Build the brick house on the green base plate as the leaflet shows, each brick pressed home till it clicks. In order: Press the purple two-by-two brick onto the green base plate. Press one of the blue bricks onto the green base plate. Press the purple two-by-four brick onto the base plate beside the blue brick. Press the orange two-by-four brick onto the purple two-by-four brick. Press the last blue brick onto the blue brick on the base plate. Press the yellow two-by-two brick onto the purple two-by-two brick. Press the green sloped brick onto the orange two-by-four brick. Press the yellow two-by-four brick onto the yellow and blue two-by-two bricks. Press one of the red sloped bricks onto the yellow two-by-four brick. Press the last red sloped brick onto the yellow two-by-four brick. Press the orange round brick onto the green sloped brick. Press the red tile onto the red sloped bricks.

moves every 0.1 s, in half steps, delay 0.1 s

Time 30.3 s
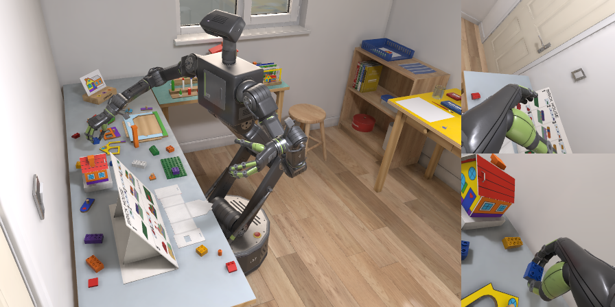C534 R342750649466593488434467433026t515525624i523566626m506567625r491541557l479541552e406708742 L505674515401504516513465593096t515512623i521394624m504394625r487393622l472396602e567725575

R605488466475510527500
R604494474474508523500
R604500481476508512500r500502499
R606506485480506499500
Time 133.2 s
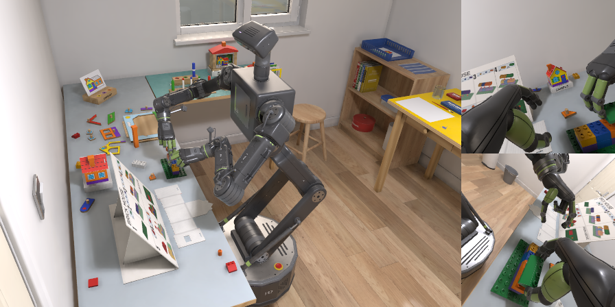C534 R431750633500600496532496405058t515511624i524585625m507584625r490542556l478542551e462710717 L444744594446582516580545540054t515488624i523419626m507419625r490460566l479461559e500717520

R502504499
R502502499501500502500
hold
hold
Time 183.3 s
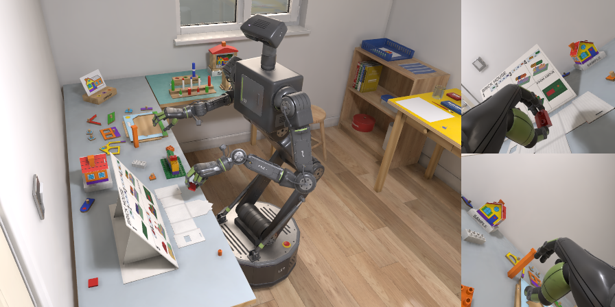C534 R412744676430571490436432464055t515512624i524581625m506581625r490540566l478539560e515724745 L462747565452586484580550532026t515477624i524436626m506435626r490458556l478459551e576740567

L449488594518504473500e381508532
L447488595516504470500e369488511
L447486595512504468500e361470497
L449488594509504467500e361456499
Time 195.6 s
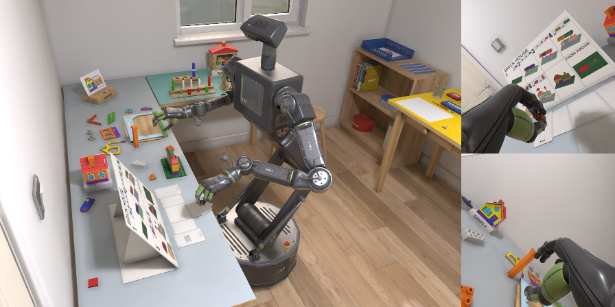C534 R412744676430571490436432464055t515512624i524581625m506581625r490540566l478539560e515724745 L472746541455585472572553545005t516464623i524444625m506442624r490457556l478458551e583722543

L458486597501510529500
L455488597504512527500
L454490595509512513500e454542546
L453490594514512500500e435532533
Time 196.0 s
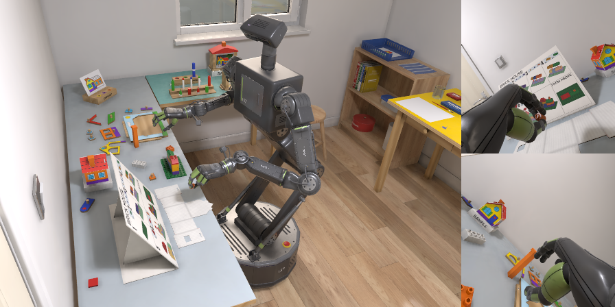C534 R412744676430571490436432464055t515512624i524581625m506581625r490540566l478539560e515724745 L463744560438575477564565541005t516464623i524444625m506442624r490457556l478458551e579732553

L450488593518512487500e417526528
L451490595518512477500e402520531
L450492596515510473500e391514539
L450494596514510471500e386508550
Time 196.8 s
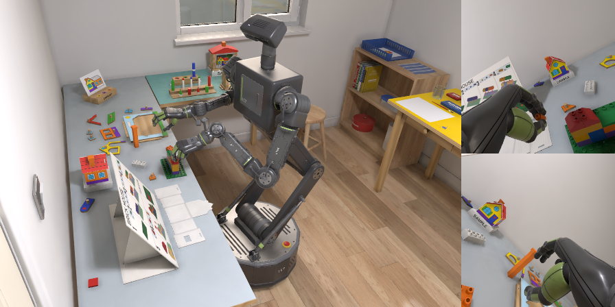C534 R412744676430571490436432464055t515512624i524581625m506581625r490540566l478539560e515724745 L441741606465594502586531541005t516464623i524444625m506442624r490457556l478458551e532737577

L451500597500508468500e382436533
L453508594498508470500e388424532
L460522576497506471500e410428531
L468532559495504475500e430438532
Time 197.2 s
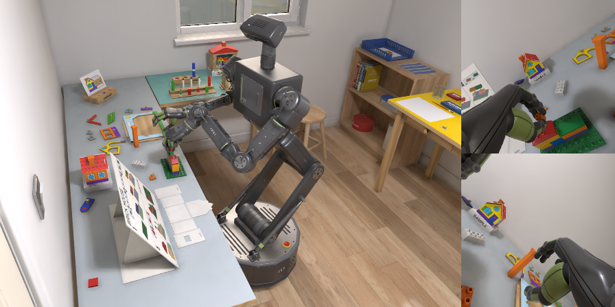C534 R412744676430571490436432464055t515512624i524581625m506581625r490540566l478539560e515724744 L431743627488599502593510536005t516464623i524444625m506442624r490457556l478458551e509723584

L481530535496502483500e460460523
L491520516499502491500e481480511
L499510503e494492502
Le498498501
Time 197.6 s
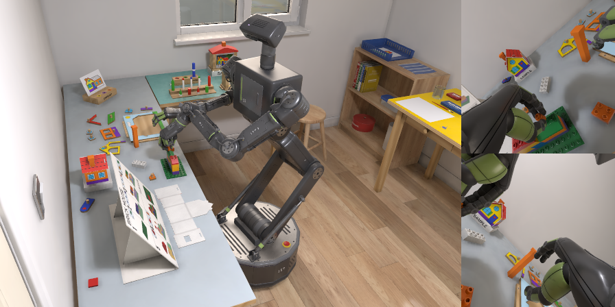C534 R412744676430571490436432464055t515512624i524581625m506581625r490540566l478539560e515724744 L428749634500600499594500535005t516464623i524444625m506442624r490457556l478458551e503717587

hold
hold
hold
hold
hold
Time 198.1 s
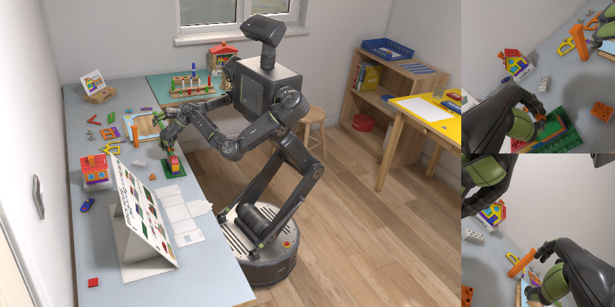C534 R412744676430571490436432464055t515512624i524581625m506581625r490540566l478539560e515724744 L428749633500600500594501534005t516464623i524444625m506442624r490457556l478458551e503717587

L502498496
hold
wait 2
L503500501498500501500
L506502501497500502500e494494495
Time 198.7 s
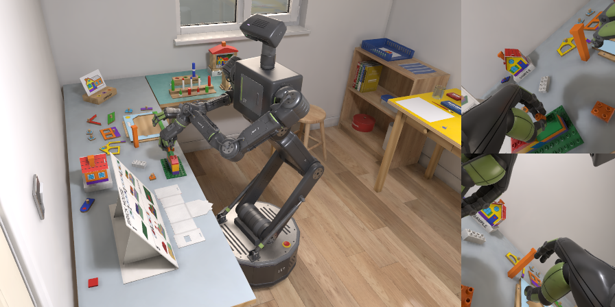C534 R412744676430571490436432464055t515512624i524581625m506581625r490540566l478539560e515724744 L428749633499600500594501534005t516464623i524444625m506442624r490457556l478458551e503717587

L506504501497500502500e493490490
L504504499497500502500e493490490
L503502501e494490495
L502502499e494490495
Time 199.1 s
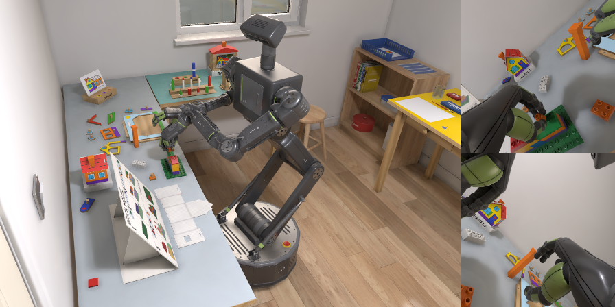C534 R412744676430571490436432464055t515512624i524581625m506581625r490540566l478539560e515724745 L429750633498600497594503534005t516464623i524444625m506442624r490457556l478458551e502716585

L502502499e493488493
L502504499e494490492
L502504499e494490495
L502504499e495490496
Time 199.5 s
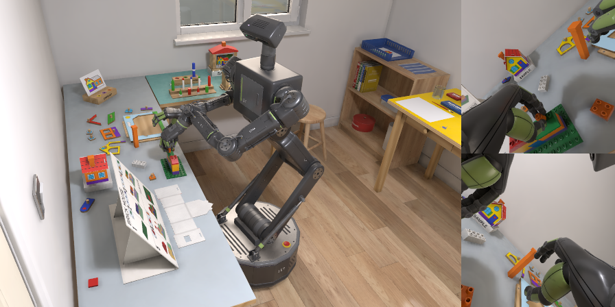C534 R412744676430571490436432464055t515512624i524581625m506581625r490540566l478539560e515724745 L429751633497600497594503534005t516464623i524444625m506442624r490457556l478458551e501713584

Le498494497
hold
hold
L501504497
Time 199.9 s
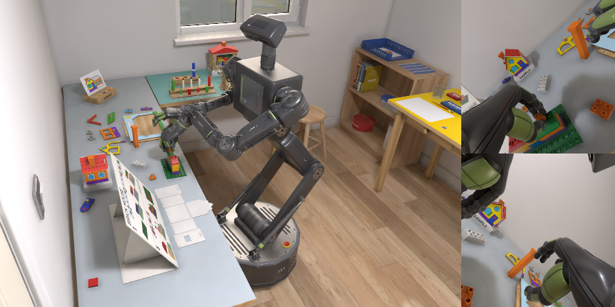C534 R412744676430571490436432464055t515512624i524581625m506581625r490540566l478539560e515724745 L429751633497600497594504534005t516464623i524444625m506442624r490457556l478458551e500712583

Le495490496
hold
hold
L501508497
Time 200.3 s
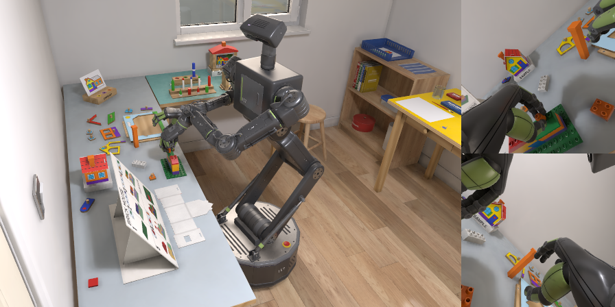C534 R412744676430571490436432464055t515512624i524581625m506581625r490540566l478539560e515724744 L429751633497600497594504534005t516464623i524444625m506442624r490457556l478458551e500711582

L501512497e497494495
L501514497e494488495
L501518497e495492496
Le499498498
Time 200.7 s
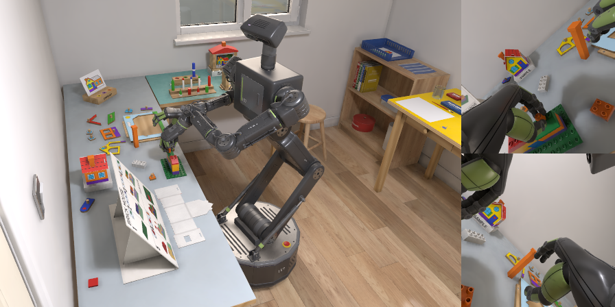C534 R413743676430571490436432464055t515512624i524581625m506581625r490540566l478539560e515724745 L428752633496600497594504534005t516464623i524445624m506442624r490457556l478458551e498708581

hold
hold
L501512497
L501506497
L501502497
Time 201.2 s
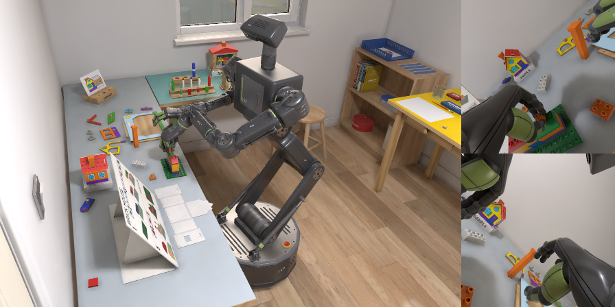C534 R413744676430571490436432464055t515512624i524581625m506581625r490540566l478539560e515724745 L428751633497600497594504535005t516464623i524445624m506442624r490457556l478458551e498708581

L501498497
L499498496502500499500
L499498496503500498500e495488493
L502498496503500498500t501484494i498508497m499508496e492482491
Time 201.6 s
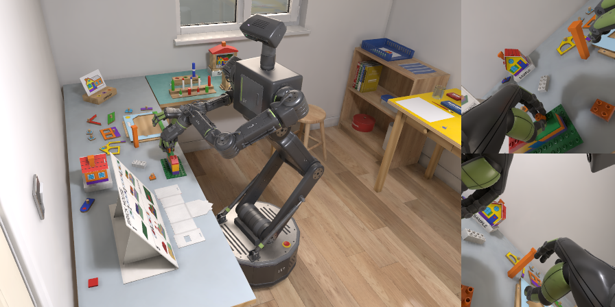C534 R412744676430571490436432464055t515512624i524581625m506581625r490540566l478539560e515724745 L428751633498600498594503535005t516464623i524445625m506442624r490457556l478458551e498708581

L501498497503500498500t501485494e493484493
Lm500508497
L501498497502500499500
L501500497
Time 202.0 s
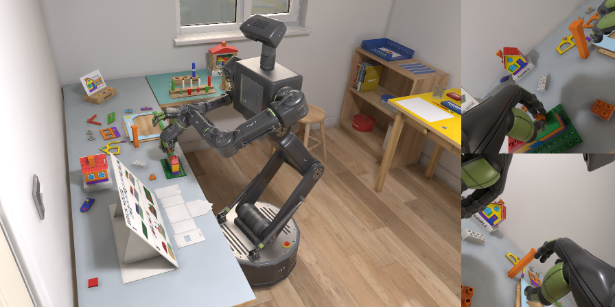C534 R412744676430571490436432464055t515512624i524581625m506581625r490540566l478539560e514724745 L428751633499600500594501535006t516464623i524444625m506442625r490457556l478458551e497705579

L502502499
L502502499
L502504499t502482493i497509496m499509495
Lt502479492i497511496m499511495
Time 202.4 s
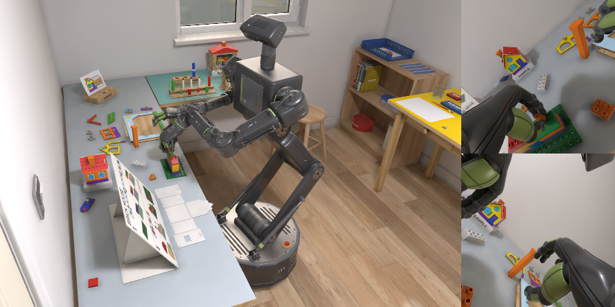C534 R412744676430571490436432464055t515512624i524581625m506581625r490540566l478539560e514724745 L428752633499600500594500535006t515464623i524444625m506442624r490457556l478458551e497705579

Lt503477490i497512495m499511494
hold
hold
hold
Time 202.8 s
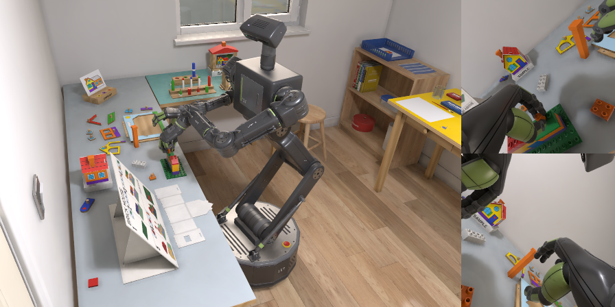C534 R412744676430571490436432464055t515512624i524581625m506581625r490540566l478539560e514724745 L428752633499600500594500535005t516464623i524445625m505442624r490457556l478458551e497705579

L501502497
hold
hold
L501506497
L501508497
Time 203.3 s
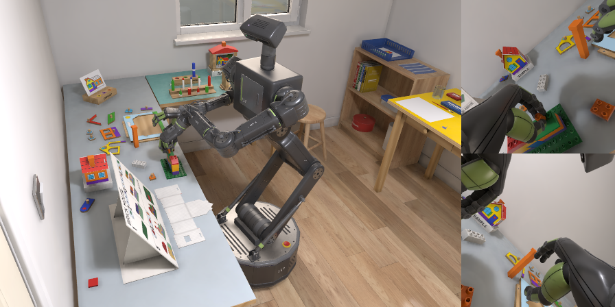C534 R412744676430571490436432464055t515512624i524581625m506581625r490540566l478539560e514724745 L428752633499600500594500535005t516464623i524444625m505442624r490457556l478458551e497705579

L502510496
L502514496
L501514497501500497500
hold
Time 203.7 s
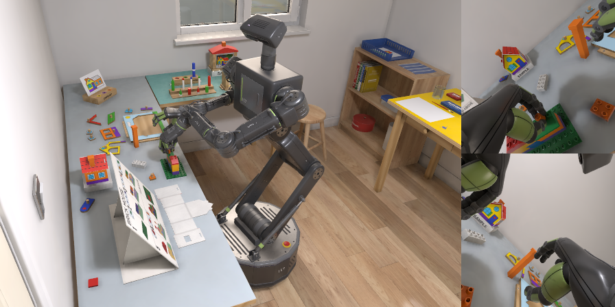C534 R412744676430571490436432464055t515512624i524581625m506581625r490540566l478539560e515724745 L428753633499600500594501535005t516464623i524445624m505443624r490457556l478458551e497706579

hold
L502508496t502482494i498508497m500508497
L502504496t500494498i499503499m500503499
L502502496t500501500i500499500m500499500
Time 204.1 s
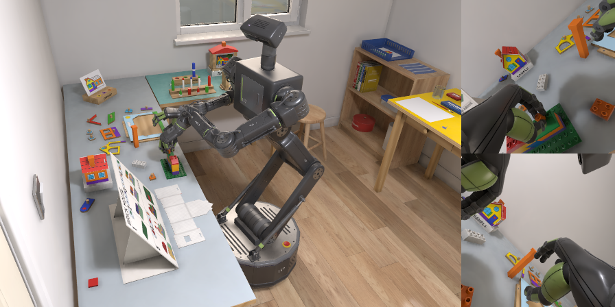C534 R412744676430571490436432464055t515512624i524581625m506581625r490540566l478539560e515724745 L428752633500600500594500534006t516465623i524445625m505442624r490457556l478458551e497705579

L502496496t500503500i500497500m500497500
L506476488503500501500t500504500i500495500m500495500
L510454476504500502500t500514501i500485500m500485501r500502504l500502503e498474465
L520436452511500502500t500512501i500482500m501488501l500501503e509470435
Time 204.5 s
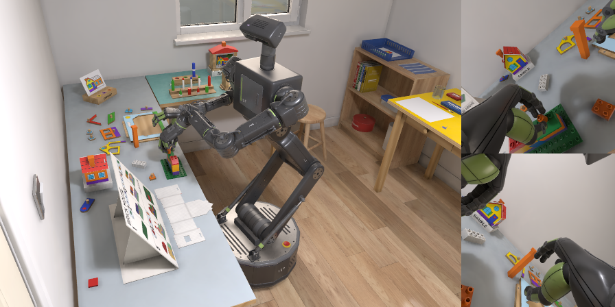C534 R412744676430571490436432464055t515512624i524581625m506581625r490540566l478539560e514724745 L429749631500600502594500534015t515469623i524440625m505438624r490457556l478458551e497705578

L530430431517498503500i500489501r500502507l501502505e528482415
L536432414522498504500i500497500r500500504l501501503e545490403
L539436409522498504500i500501500r500500502
L540440407522498504500r500500502l500500502
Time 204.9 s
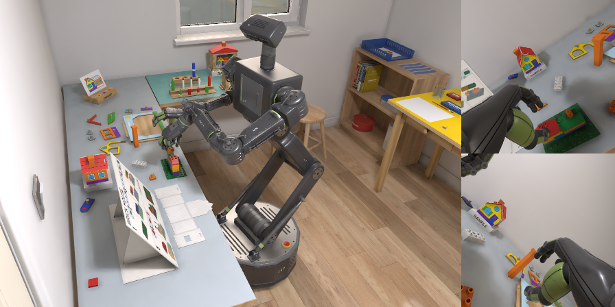C534 R412744676430571490436432464055t515512624i524581625m506581625r490540566l478539560e515724745 L435733614496599517593498536038t515480624i524426625m506427625r490459562l479460556e506700555

L540446407522500504500
L540448407523500506500r500500502l500500502
L540448407522500507500r500500502l500500502e587488425
L541450405522500507500e591484432
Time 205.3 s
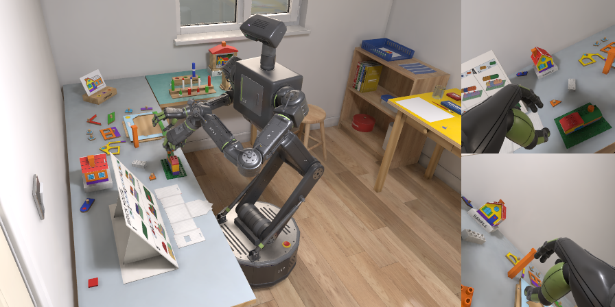C534 R412744676430571490436432464055t515512624i524581625m506581625r490540566l478539560e515724745 L443722595492594533593496536038t515480624i524426625m506427625r490459565l478460558e523699537

L542452403520500508500r500501501e597484440
L542454403520500508500
L541452405518502509500
L543454404518502512500
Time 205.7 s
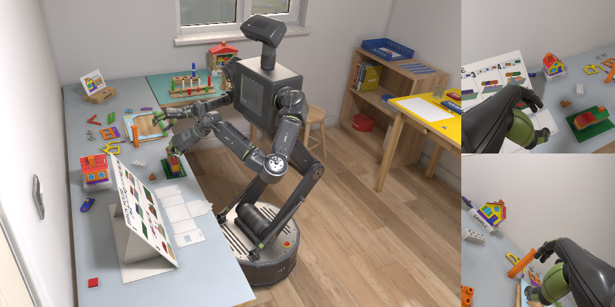C534 R412744676430571490436432464055t515512624i524581625m506581625r490540566l478539560e515724745 L451712577486588545594497535038t515480624i524426625m506427625r490460566l478460559e539697528

L542456403518500512500
L540458404516500513500
L540458404516502513500
L542460403516502516500
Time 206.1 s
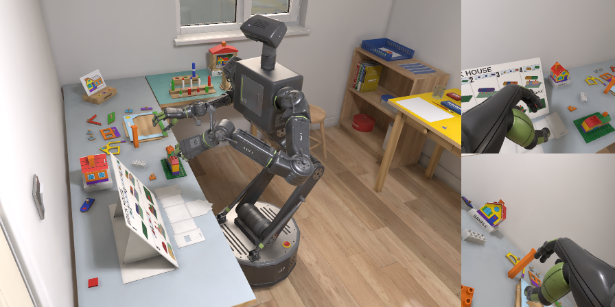C534 R412744676430571490436432464055t515512624i524581625m506581625r490540566l478539560e515724745 L459702556478580555594502534038t515480624i524426625m506427625r490460566l478460559e560693522

L541460405516502516500
L543460404515502514500
L540460407513502515500
L537464416513502515500
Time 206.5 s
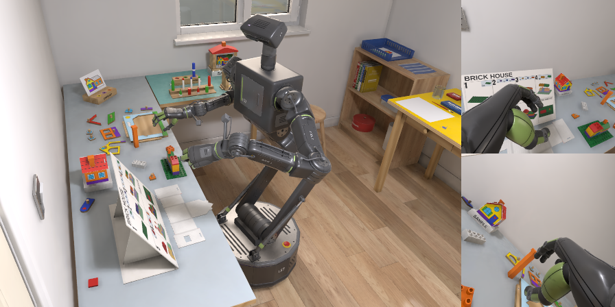C534 R412744676430571490436432464055t515512624i524581625m506581625r490540566l478539560e515724745 L469692533469570565593510534038t515480624i524426625m506427625r490460566l478460559e576689522

L530470431511502512500
L521478449506500508500
L513486466505500507500e507494500
L507492485
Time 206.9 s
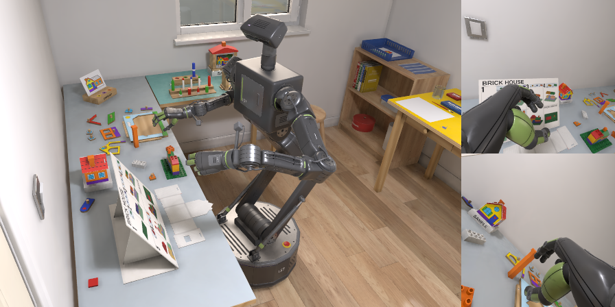C534 R412744676430571490436432464055t515512624i524581625m506581625r490540566l478539560e515724745 L474687521464563569593515534038t515480624i524426625m506427625r490460566l478460559e579689522

hold
hold
hold
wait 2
L498500504
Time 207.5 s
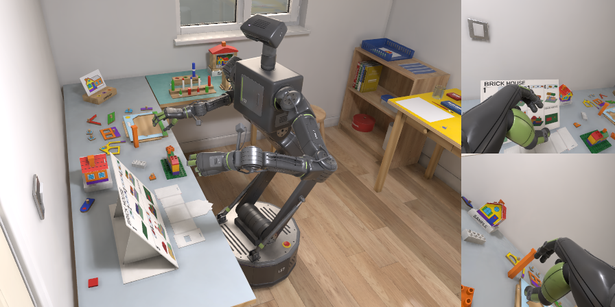C534 R412744676430571490436432464055t515512624i524581625m506581625r490540566l478539560e515724745 L475687520464563569593515534038t515480624i524426625m506427625r490460566l478460559e579688522

hold
hold
hold
B500502498
B501507492
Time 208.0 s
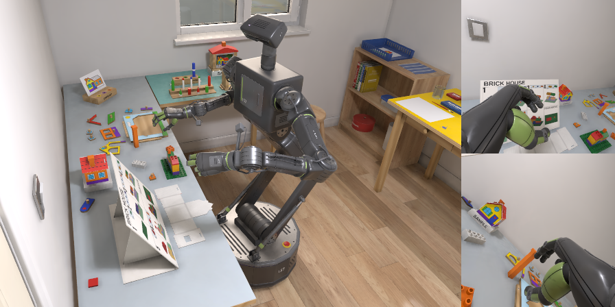C534 R412744676430571490436432464055t515512624i524581625m506581625r490540566l478539560e515724745 L474687521464563569593515534038t515480624i524426625m506427625r490460566l478460559e579688522

B501514483
B502522473
B503529465
B505536457
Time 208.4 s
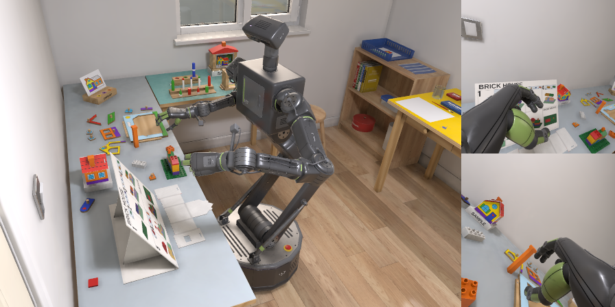C534 R419744678430571495433432469055t515512624i524581625m506581625r490540566l478539560e526724739 L469687519469563571595515527038t515480624i524426625m506427625r490460566l478460559e573688512

B505542449
B506548442
B507552436
B508557431
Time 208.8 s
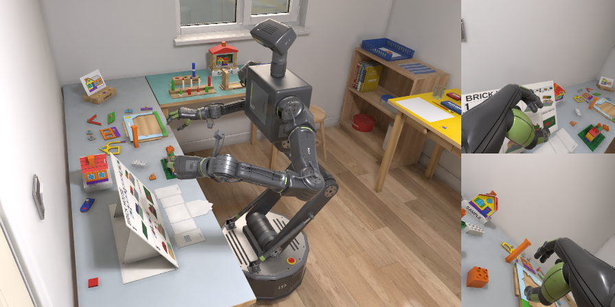C534 R432744680430571506430432479055t515512624i524581625m506581625r490540566l478539560e543724727 L458687515480563575598515513038t515480624i524426625m506427625r490460566l478460559e563688496

B509560427
B510562424
B510564421
B510565420
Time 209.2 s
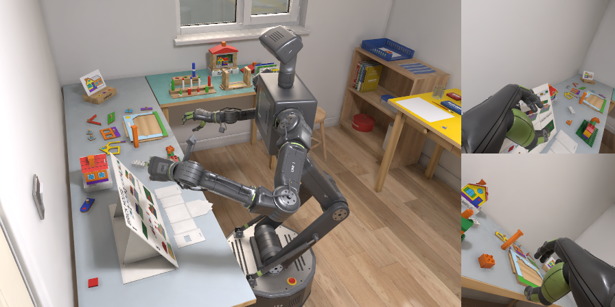C534 R454743679433571523427432497055t515512624i524581625m506581625r490540566l478539560e576724693 L439687512499563578598515488038t515480624i524426625m506427625r490460566l478460559e532688466

B510566420
B510565421
B510564422
B509560426
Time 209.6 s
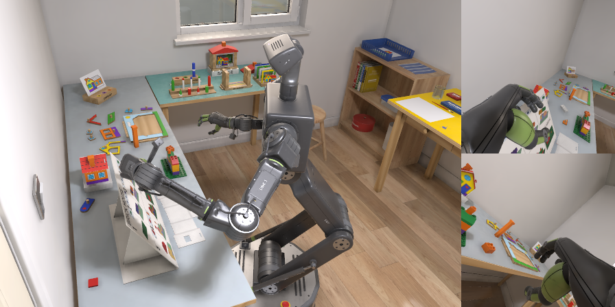C534 R472743674440571537428432513055t515512624i524581625m506581625r490540566l478539560e592724667 L422687514516563576593515468038t515480624i524426625m506427625r490460566l478460559e508688451

B508557430
B507553436
B507548442
B506542448
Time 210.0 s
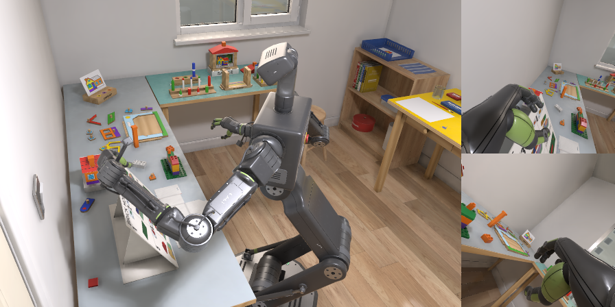C534 R488743665448571548432432527055t515512624i524581625m506581625r490540566l478539560e605724633 L406687519531563571585515450038t515480624i524426625m506427625r490460566l478460559e476688440

B504537455
B503530463
B502523471
B502516481
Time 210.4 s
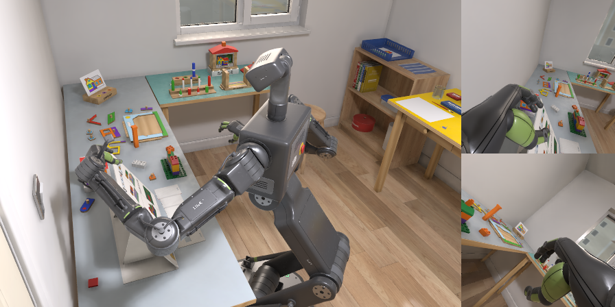C534 R497743658455571555436432536055t515512624i524581625m506581625r490540566l478539560e609724609 L397687524540563567578515439038t515480624i524426625m506427625r490460566l478460559e455688436

B501509490
hold
hold
hold
